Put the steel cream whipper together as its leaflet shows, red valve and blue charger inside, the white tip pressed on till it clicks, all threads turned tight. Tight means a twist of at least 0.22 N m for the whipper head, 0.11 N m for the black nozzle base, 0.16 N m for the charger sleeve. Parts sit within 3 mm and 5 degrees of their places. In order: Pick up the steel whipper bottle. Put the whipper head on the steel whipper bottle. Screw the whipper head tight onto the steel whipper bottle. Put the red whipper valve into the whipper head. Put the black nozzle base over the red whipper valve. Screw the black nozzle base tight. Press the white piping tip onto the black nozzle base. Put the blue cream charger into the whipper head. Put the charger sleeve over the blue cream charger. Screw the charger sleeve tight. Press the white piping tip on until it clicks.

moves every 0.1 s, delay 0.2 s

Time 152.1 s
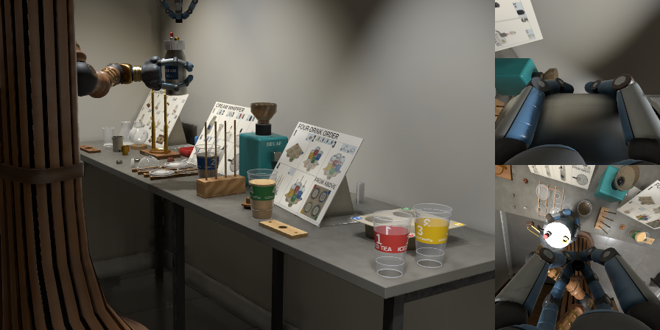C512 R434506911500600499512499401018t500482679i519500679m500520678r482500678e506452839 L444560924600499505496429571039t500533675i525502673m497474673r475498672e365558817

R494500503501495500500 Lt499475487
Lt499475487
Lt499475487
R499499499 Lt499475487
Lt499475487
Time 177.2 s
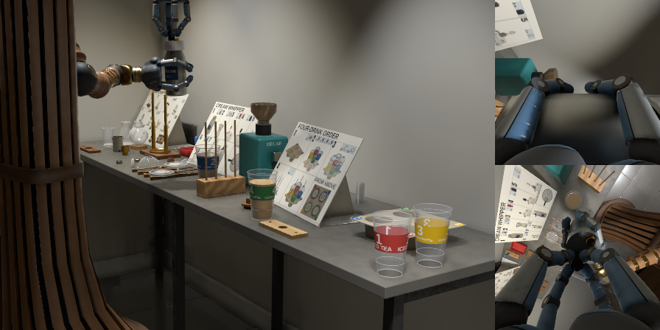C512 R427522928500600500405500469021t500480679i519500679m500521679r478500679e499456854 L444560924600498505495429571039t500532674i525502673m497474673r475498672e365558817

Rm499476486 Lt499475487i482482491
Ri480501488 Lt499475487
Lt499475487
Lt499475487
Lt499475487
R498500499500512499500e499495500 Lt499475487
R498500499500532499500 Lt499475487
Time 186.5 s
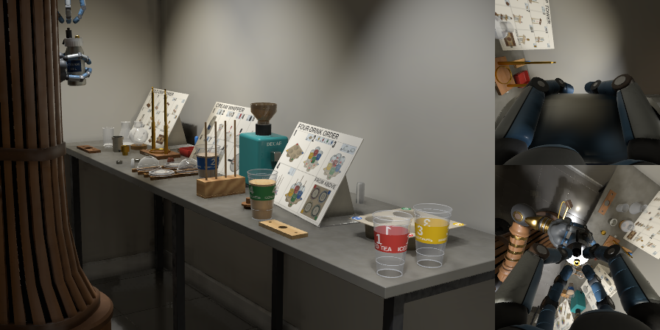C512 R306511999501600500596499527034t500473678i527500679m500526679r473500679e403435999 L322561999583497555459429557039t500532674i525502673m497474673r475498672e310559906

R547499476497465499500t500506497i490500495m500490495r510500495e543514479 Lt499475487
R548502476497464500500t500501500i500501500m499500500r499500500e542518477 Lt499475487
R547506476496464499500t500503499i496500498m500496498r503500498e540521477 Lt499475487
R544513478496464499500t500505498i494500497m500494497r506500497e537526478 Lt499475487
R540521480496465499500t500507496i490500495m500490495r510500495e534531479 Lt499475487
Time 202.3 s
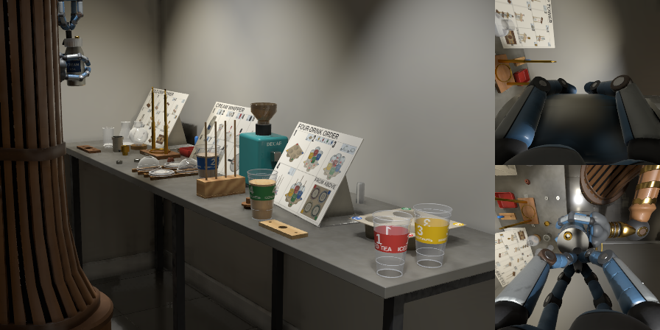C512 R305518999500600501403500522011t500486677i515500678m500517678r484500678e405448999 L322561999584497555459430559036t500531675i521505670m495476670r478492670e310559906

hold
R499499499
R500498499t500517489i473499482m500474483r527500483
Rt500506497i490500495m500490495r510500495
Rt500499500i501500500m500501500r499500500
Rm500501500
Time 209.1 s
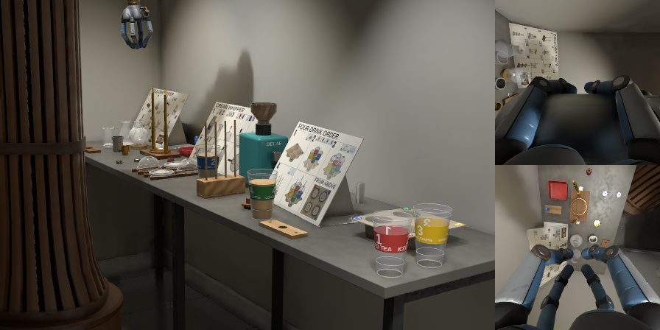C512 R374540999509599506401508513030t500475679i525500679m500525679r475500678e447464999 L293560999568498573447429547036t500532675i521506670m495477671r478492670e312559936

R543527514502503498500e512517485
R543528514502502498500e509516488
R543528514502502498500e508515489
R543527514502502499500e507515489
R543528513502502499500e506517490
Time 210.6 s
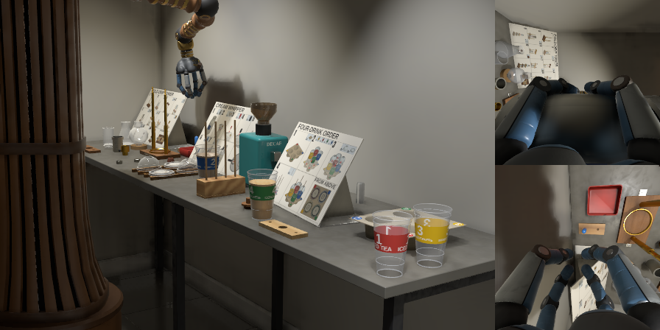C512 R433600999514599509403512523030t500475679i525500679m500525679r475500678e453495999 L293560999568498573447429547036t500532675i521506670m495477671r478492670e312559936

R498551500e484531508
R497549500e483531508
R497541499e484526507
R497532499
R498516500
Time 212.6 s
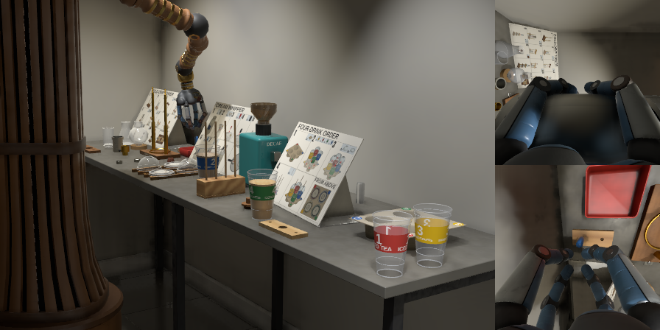C512 R433634999515598510403512523030t500475679i525500679m500525679r475500678e443517999 L293560999568498573447429547035t500532675i521506670m495477670r478492670e312559936

R508524493
R506528494
R503525496
R501522497e488513506
R500521498e487512507
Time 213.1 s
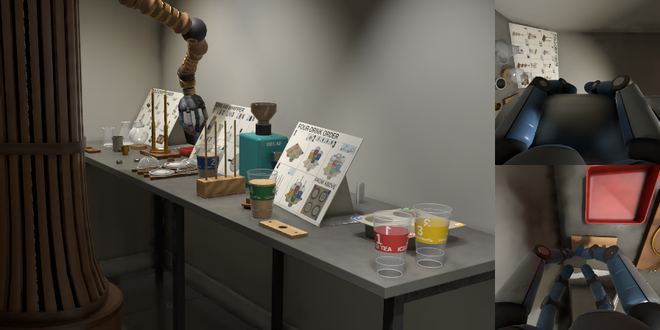C512 R436643999514598510403512523030t500475679i525500679m500525679r475500678e440522999 L293560999568498573447429547035t500532675i521506670m495477670r478492670e312559936

R499519499e487512507
R498517499
R499509499
hold
R499498498
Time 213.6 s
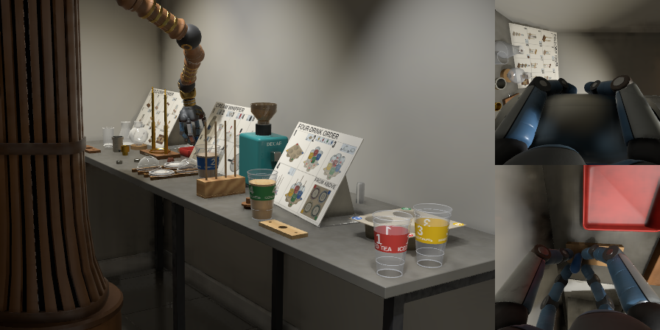C512 R436655999515598510403512523030t500475679i525500679m500525679r475500678e435528999 L293560999568498573447429547035t500532675i521506670m495477670r478492670e312559936

Rt500502500i497500500m500497500r502500500
Rt500505500i495500500m500495500r504500500
Ri494500500
Rt500505500i494500500m500495500r504500500
Rt500505500i494500500m500495500r504500500
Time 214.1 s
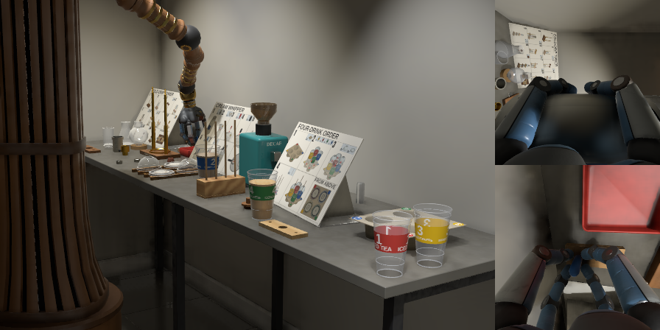C512 R436656999515598510403512523026t500477679i523500679m500523679r476500679e434529999 L293560999568498573447429547035t500532675i521506670m495477670r478492670e312559936

Rt500505500i494500499m500495500r504500500
Rt500505500i494500499m500494500r505500500
Rt500501499i497500498m500497498r501500499
Rt500505497i492500495m500492495r507500496
Rt500508495i486500492m500487492r512500493
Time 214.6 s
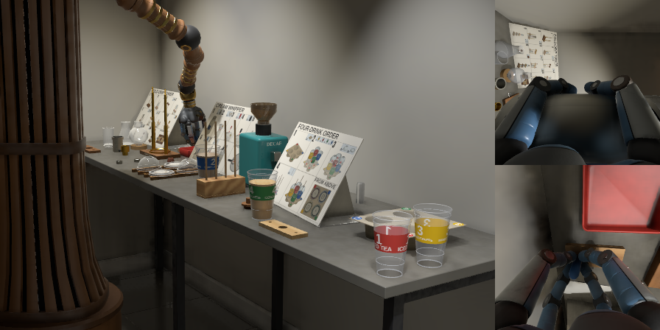C512 R436656999515598510403512523015t500483680i516500680m500518680r481500679e434528999 L293560999568498573447429547035t500532675i521506670m495477670r478492670e312559936

Rt500511494i484500491m500484491r515500492
hold
Rr513500493
hold
Ri486500492
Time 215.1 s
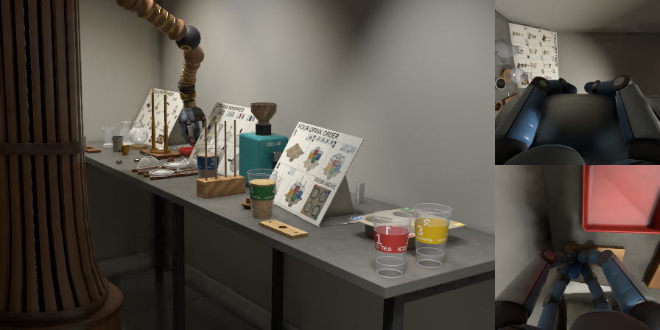C512 R436656999515598510403512523013t500484679i515500679m500516679r482500678e434529999 L293560999568498573447429547035t500532675i521506670m495477670r478492670e312559936

R499495499
R500478499
R500458499
R500446498e522471494
R499444498e520469496
R499444498e518469496
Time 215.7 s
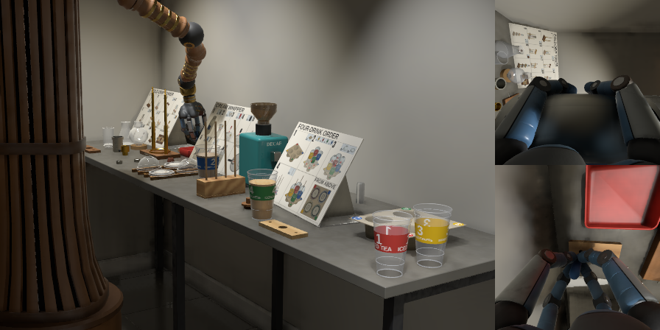C512 R436647999515598511403512523013t500484679i515500679m500516679r482500678e439524999 L293560999568498573447429547035t500532675i521506670m495477670r478492670e312559936

R499444498e516470497 L498499499
R499443499e514470497
R499443499e512471497
R500443498e511471497
R499443498e509470499
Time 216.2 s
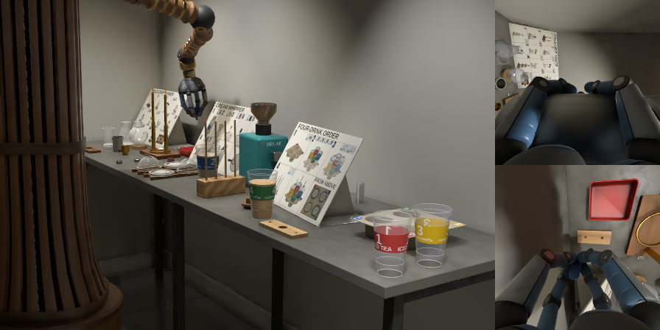C512 R436617999515598511403513523013t500484679i515500679m500516679r482500678e450506999 L293560999568498573447429547035t500532675i521506670m495477670r478492670e312559936

R495444497e507471500
R491444496e506471499
R485446494e505471499
R479448492499499501500
R473452490499497501500
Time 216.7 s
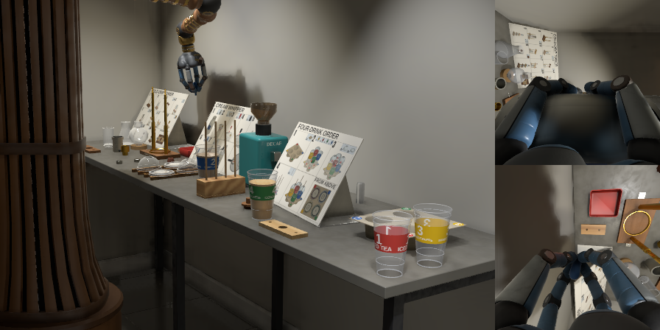C512 R435587999515598511403512523013t500484679i515500679m500516679r482500678e457489999 L293560999568498573447429547035t500532675i521506670m495477670r478492670e312559936

R468456488499495500500
R462460486499494500500e499477504
R457464485499494501500e497480506
R455468485499494501500e496484507
R454470485499494501500e494485510
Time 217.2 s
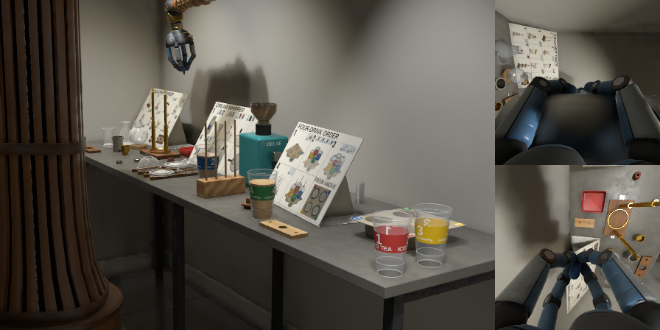C512 R418561999514598512402512515013t500484679i515500679m500516679r482500678e458474999 L293560999568498573447429547035t500532675i521506670m495477670r478492670e312559936

R453471484499494501500e493485511
R454470484499494501500e492484512
R453471483499494501500
R454470484499494501500
R453471484499494501500
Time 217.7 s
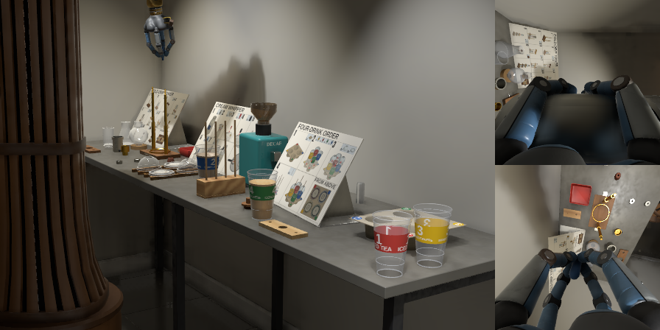C512 R396547999512598513401511505013t500484679i515500679m500516679r482500678e455466999 L293560999568498573447429547035t500532675i521506670m495477670r478492670e312559936

R454471484499494501500e485483518
R453471484500493501500
R453471483500494501500
R454471483499494500500
R454471484499494500500e479482521
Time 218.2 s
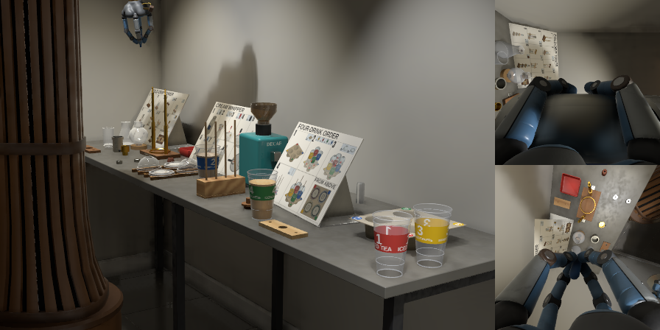C512 R371532999510599514401510494013t500484679i515500679m500516679r482500678e449457999 L293560999568498573447429547035t500532675i521506670m495477670r478492670e312559936

R454471484500494501500e477481520
R454471484500494501500e476484520
R454471484499494501500e473485521 Lm508519491
R454472484499494501500e471485521
R453474484500494500500e470485521
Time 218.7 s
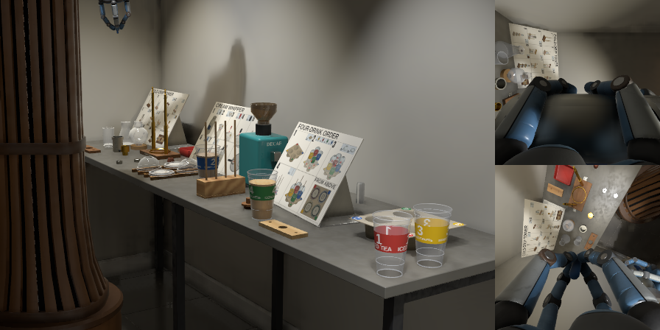C512 R347516999508599515402510483013t500484679i515500679m500516679r482500678e437448999 L293560999568498573447429547035t500532675i521506670m495477670r478492670e312559936

R452477483500494500500e467485521
R451480482500494501500t500510494i487500493m501485491r513499493e465489521
R450483482500494501500e463490520
R451488483500494500500e460491520
R451491482500494500500e460491518
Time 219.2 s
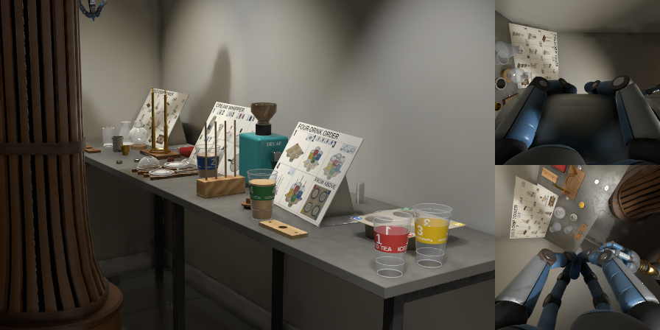C512 R321503999505599516404510472013t500484679i515500679m500516679r482500678e419439999 L293560999568498573447429547035t500532675i521506670m495477670r478492670e312559936

R451494482501494501500e460494517
R451496482501495501500e458497516
R451498482500495501500e456498515
R452499482500494501500e457500513
R459499485501495501500e463499509
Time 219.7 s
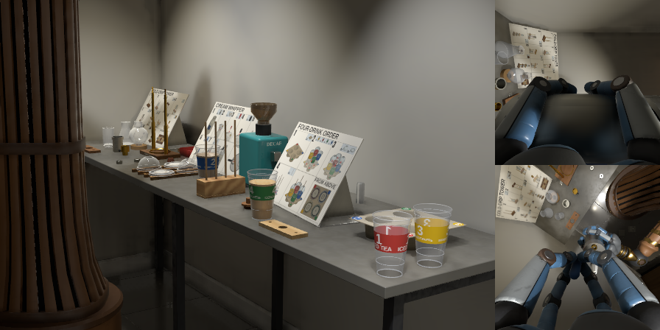C512 R295499999504598517408510462012t500484678i515499679m500516679r482500678e395433999 L293560999568498573447429547035t500532675i521506670m495477670r478492670e313559936

R470500488501497501500e472500506
R484499492500498501500
R495499496
hold
hold
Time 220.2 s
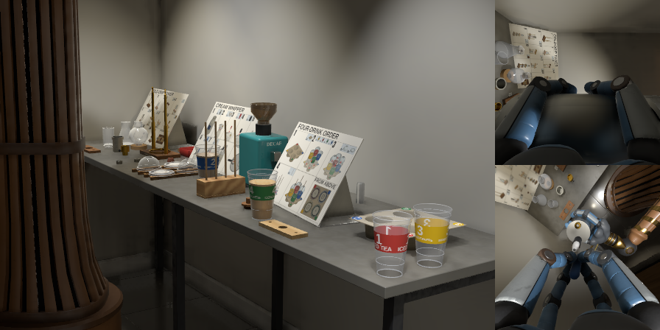C512 R276499999502598518411510456012t500484678i515499679m500516679r482500678e378432999 L292560999568498573447429547035t500532675i521506670m495477670r478492670e313559936

hold
hold
hold
hold
hold
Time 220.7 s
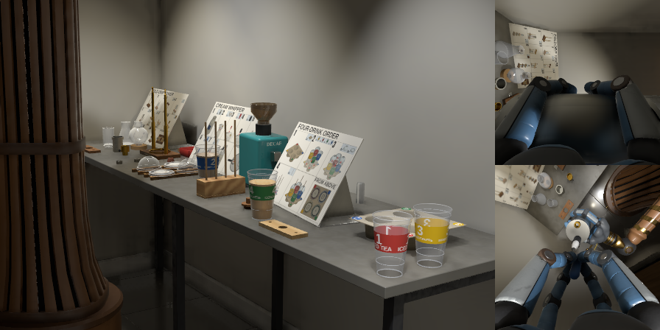C512 R276499999501598517411509455012t500484678i515499679m500516679r482500678e378432999 L293560999568498573447429547035t500532675i521506670m495477670r478492670e312559936

R500500498
hold
hold
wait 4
R515503499
R530507499
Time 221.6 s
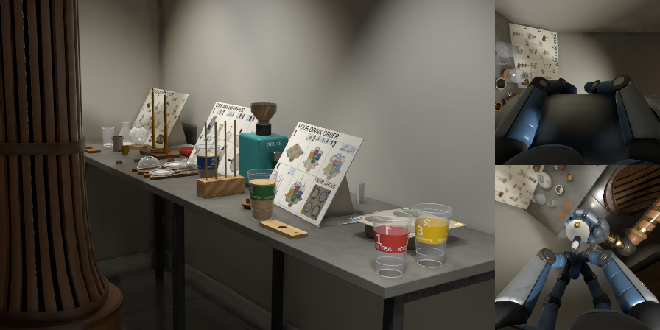C512 R276499999501598517411509455012t500484678i515499679m500516679r482500678e378432999 L293560999568498573447429547035t500532675i521506670m495477670r478492670e312559936

R533515500e533509495
R526523500e526512497
R514530499e515517502
R502531499501500500500e504517505
R497525499e500514505
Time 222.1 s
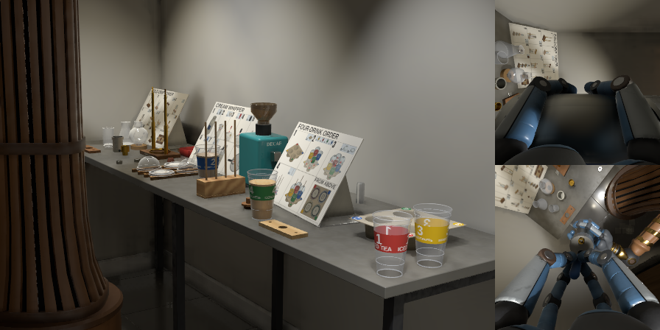C512 R289506999501598518411509455012t500484678i515499679m500516679r482500678e391436999 L293560999568498573447429547035t500532675i521506670m495477670r478492670e312559936

R497517498e500509503
R499508497
hold
R500499498
hold
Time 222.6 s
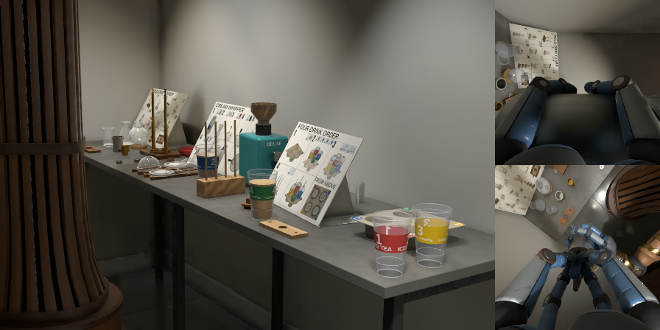C512 R289518999501598518411509455012t500484678i515499679m500516679r482500678e392442999 L292560999568498573447429547035t500532675i521506670m495477670r478492670e312559936

R499500499
R499502499
R499503499
R499503498
R499504498
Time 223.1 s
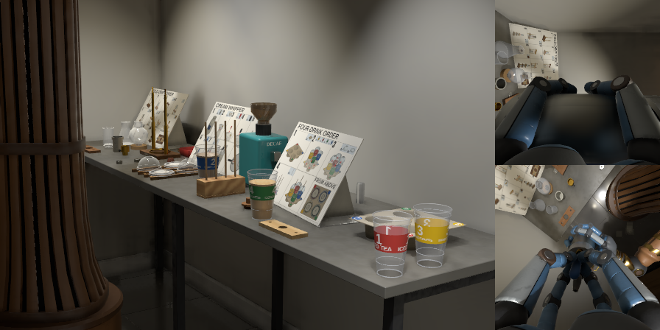C512 R290518999501598518411509455012t500484678i515499679m500516679r482500678e392442999 L293560999568498573447429547035t500532675i521506670m495477670r478492670e313559936

R499504498
R499504498
R499504499
R499504499t500511493m500486492r512499493
R499504499t500508495i492500496m500490495r508499496
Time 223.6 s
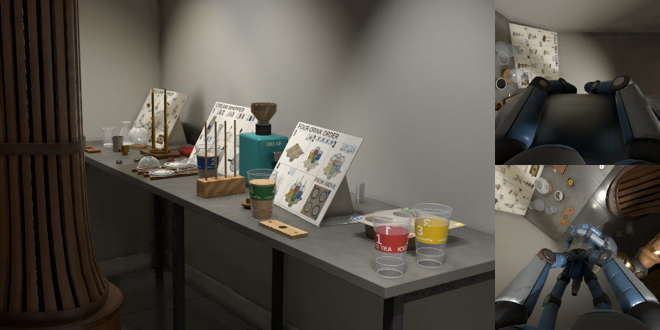C512 R290521999501598518411509455012t500484678i515499679m500516678r482500678e392444999 L293560999568498573447429547035t500532675i521506670m495477670r478492670e313559936

R499504498
Ri491500495m501489494
R499499499t500510495i489500495m501488494r510500495 L499499498500500500500
Ri489500494m501487493r511500494
R499499499 Lt499480490m509518492
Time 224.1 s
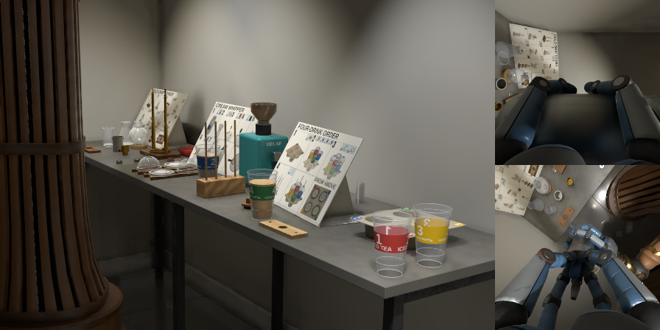C512 R290523999501598518411509455013t500484678i515499679m500516678r482500678e392445999 L293561999568498573447429547035t500532675i521506670m495477670r478492670e313559936

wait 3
Rt500508496i491500496m500490495r508499496
Rt500503499i497500499m500496499r503500499
Rt500499500i501500500m500501500r499500500
Rt500499500i501500500m500501500r499500500
Rt500498499i502500499m500502499r498500499
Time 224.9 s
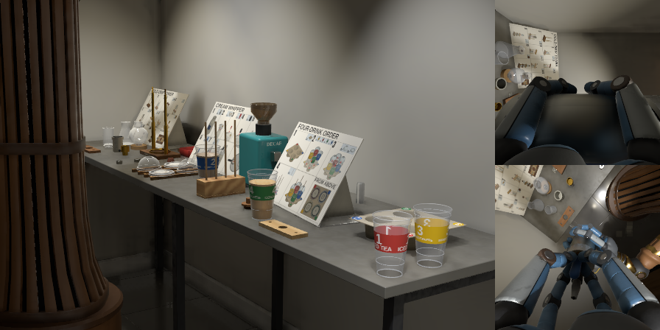C512 R290522999501598518411509455014t500483679i516500680m500517679r481500679e392445999 L293561999568498573447429547035t500532675i521506670m495477670r478492670e313559936

Rt500498499i502500499m500502499r498500499
Rt500494500i507500500m500506500r494500500
Ri508500500m500506500r494500501
Ri506500500r496500501
Rt500498500r499500501
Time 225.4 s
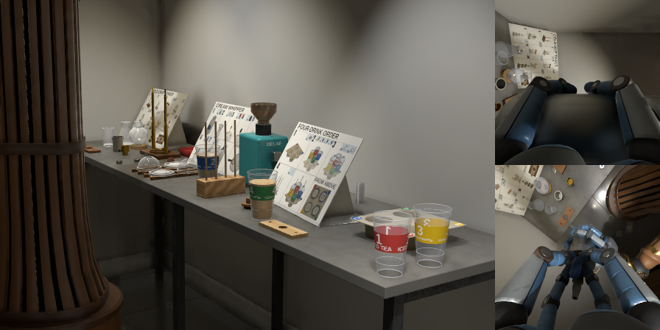C512 R290522999501598518411509455025t500477679i522500679m500522679r476500678e392445999 L293561999568498573447429547035t500532675i521506670m495477670r478492670e313559936

R498497498
R498487498
R499475498
R500468498
R499468498e502486495
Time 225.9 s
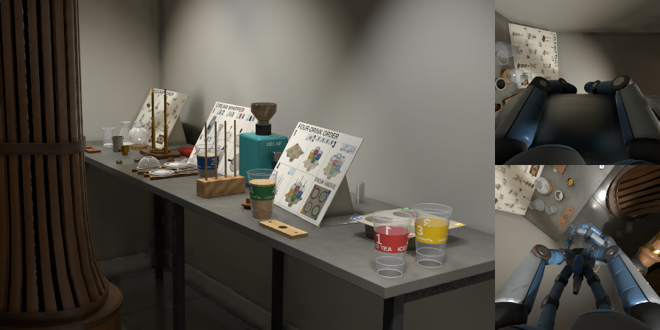C512 R289519999501598518411509455030t500476679i525500679m500525679r475500679e391444999 L293561999568498573447429547035t500532675i521506670m495477670r478492670e313559936

R499473498e500486495
R499480499e500491497
R498490499e500497499
hold
R499499498
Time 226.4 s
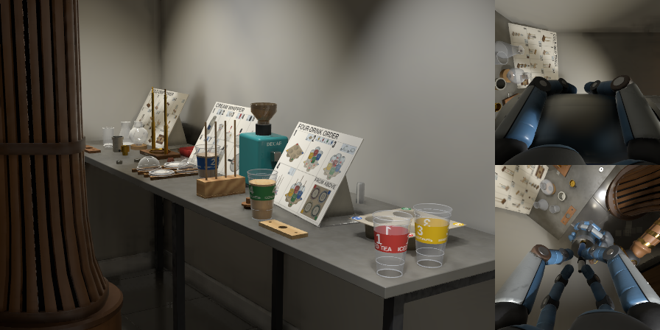C512 R290505999501598518411509455030t500476679i525500679m500525679r475500679e392437999 L293561999568498573447429547035t500532675i521506670m495477670r478492670e313559936

L499498499
hold
hold
B499499499
B495495496
B489489492
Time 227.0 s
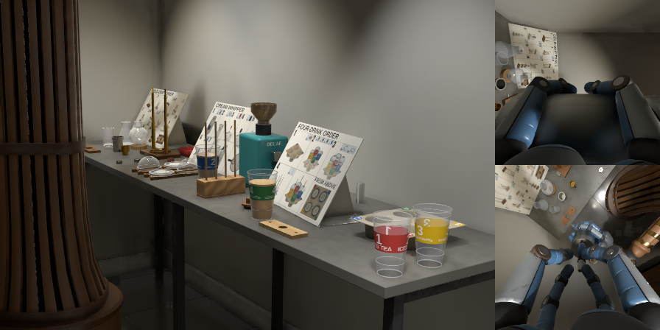C512 R290505999501598518411509455030t500476679i525500679m500525679r475500679e392436999 L293561999568498573447429547035t500532675i521506670m495477670r478492670e312559936

B483483487
R504498495 B477477482
B471472478
B467468475
B463464471
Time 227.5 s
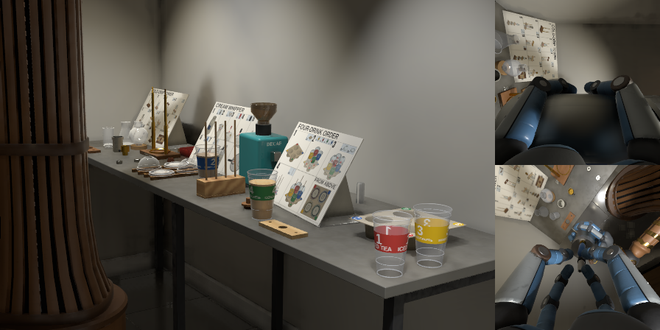C512 R301505999502598518409510459030t500476679i525500679m500525679r475500679e404436999 L305561999571498571449429549035t500532675i521506670m495477670r478492670e320559928

B459460468
B455457466
B452455464
B450454462
B449452461
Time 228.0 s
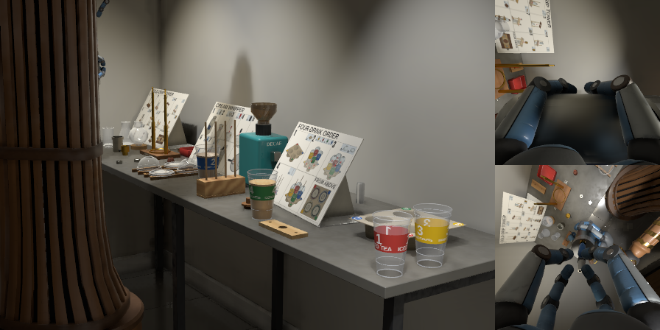C512 R336505999504598518405509469030t500476679i525500679m500525679r475500679e437436999 L341561999578498562455429554035t500532675i521506670m495477670r478492670e341559906

B449451461
B449452461
R498500500 B450453462
B452454463
B454456464
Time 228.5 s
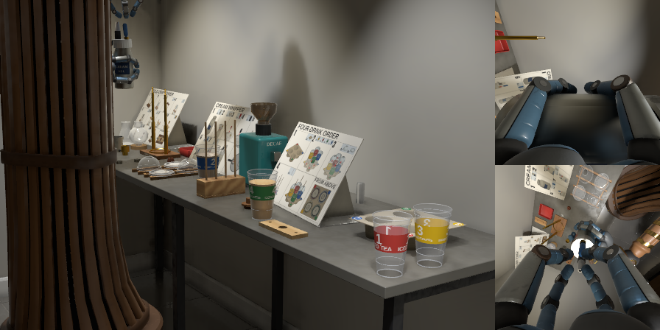C512 R377505992506598517402509483030t500476679i525500679m500525679r475500679e473436957 L384561999586498550463429560035t500532675i521506670m495477670r478492670e364559872

B456459466
B460462470
B465466473
B470471476
B475475480
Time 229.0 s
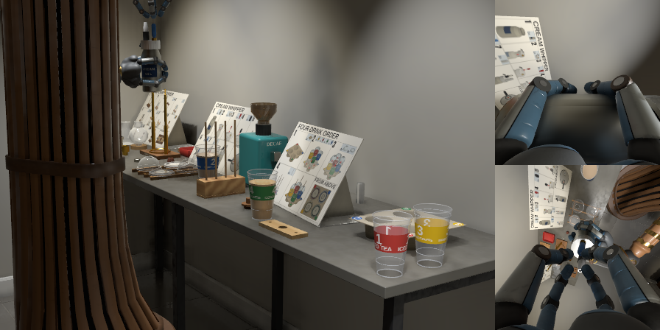C512 R409505957508598516400509496030t500476679i525500679m500525679r475500679e499436910 L417561967592498539471429564035t500532675i521506670m495477670r478492670e380559840

B480480485
B486486489
B492492493
Lt499481490i483490491m508519491r517510492
hold
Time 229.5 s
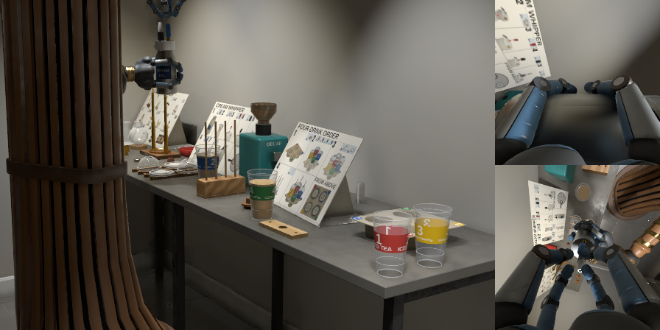C512 R424505936509598516400509503030t500476679i525500679m500525679r475500679e511436882 L434561946595498532476429566035t500532675i521506670m495477670r478492670e388559822

hold
hold
Lt499481491r517510493
hold
hold
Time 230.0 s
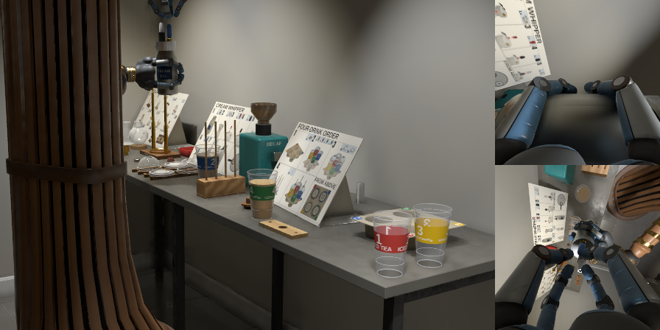C512 R424505937510598515400509504030t500476679i525500679m500525679r475500679e512436882 L433561947595498532476429567035t500531675i520506669m495477670r478492669e388559822

hold
hold
hold
R517499491t500496500i504500500m500504500r496500500 L498499499500500500500
R537499483499501501500t500494500i506500500m500506500r495500500e531507467
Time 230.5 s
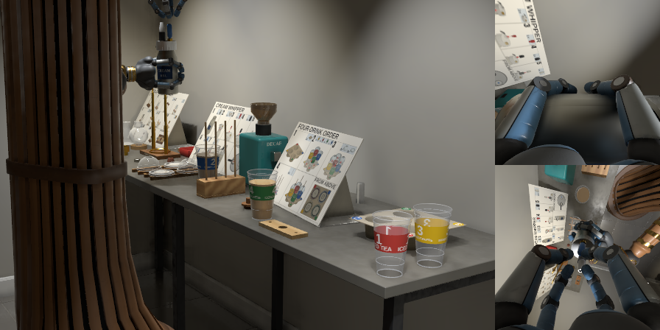C512 R425505936510598516400509504030t500476679i525500679m500525679r475500679e512436882 L434561946595498532476429566035t500531675i520506669m495477670r478492670e388559822

R548501478499502501500m500505500e537508457
R550503476499502501500e535512455
R549506477e534516453
R547509478499501500500e530517453
R545513478498502500500e527519453
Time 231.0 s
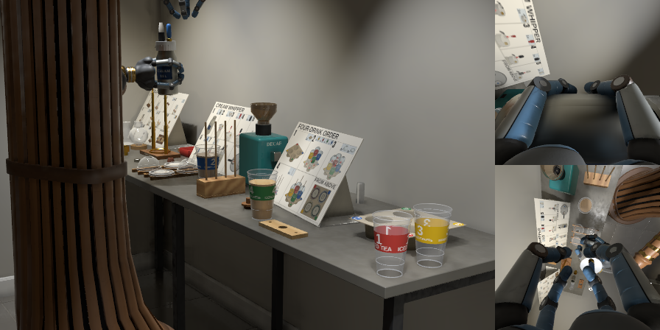C512 R444505928508599515400508506041t500470679i530500679m500530679r470500679e526440865 L434561946595497531476429566035t500531675i520506669m495477670r478492670e388559822

R544516478498502500500e524520452
R543519477498502500500e521521451 Lt499481491i484490493r518510492
R543521476499502500500e517522451
R543522476499502500500e514522450
R542522477499502500500e511522451 L498497499
